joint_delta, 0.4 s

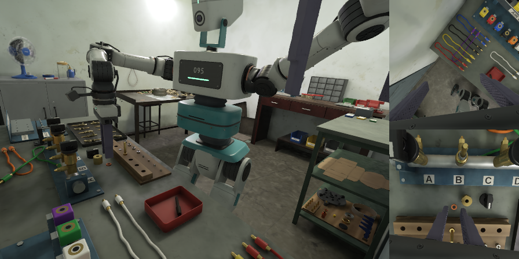R joints 100 28 -103 93 -82 81 -97, 478 -113 889, 0 0 -100, -34 -94 0, 30. L joints 145 49 -131 60 117 -110 40, 464 464 1175, 0 0 -100, 59 -81 0, 128. Torso joints 327. Base. Camera 811 461 1195, -78 -54 -32, -59 81 8

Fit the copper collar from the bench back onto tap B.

R476498489498478478502500 B500500500
